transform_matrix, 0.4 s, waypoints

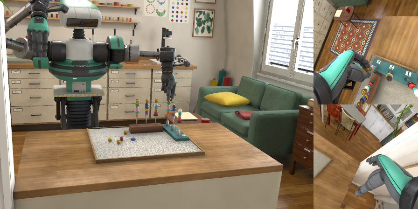R 575 -176 424, 0 0 -100, 100 0 0, 96, tips 15 -12 123, 21 106 124, 4 106 125, -13 107 122, -28 104 102. L 390 429 181, 27 -20 -94, 77 -54 33, 12, tips 15 -32 125, 24 -58 126, 7 -59 126, -10 -40 66, -21 -39 60. Base. Camera 1923 -144 563, -92 30 -25, 30 95 5
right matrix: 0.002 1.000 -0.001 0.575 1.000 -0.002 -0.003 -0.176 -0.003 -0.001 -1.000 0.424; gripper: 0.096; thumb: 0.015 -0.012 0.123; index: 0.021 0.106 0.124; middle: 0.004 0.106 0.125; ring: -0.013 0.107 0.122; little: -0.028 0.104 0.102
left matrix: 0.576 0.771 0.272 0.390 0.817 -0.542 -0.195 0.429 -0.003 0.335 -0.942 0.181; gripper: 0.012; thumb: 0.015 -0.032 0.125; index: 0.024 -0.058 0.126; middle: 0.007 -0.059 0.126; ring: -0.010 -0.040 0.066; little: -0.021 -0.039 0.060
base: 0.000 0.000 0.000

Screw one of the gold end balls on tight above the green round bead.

right matrix: 0.002 1.000 -0.003 0.575 1.000 -0.002 -0.002 -0.176 -0.002 -0.003 -1.000 0.424
left matrix: 0.738 0.635 0.227 0.391 0.675 -0.694 -0.253 0.428 -0.003 0.340 -0.940 0.181; gripper: 0.000; thumb: 0.016 -0.047 0.121; index: 0.023 -0.050 0.124; middle: 0.006 -0.055 0.124; ring: -0.010 -0.040 0.062; little: -0.021 -0.039 0.057
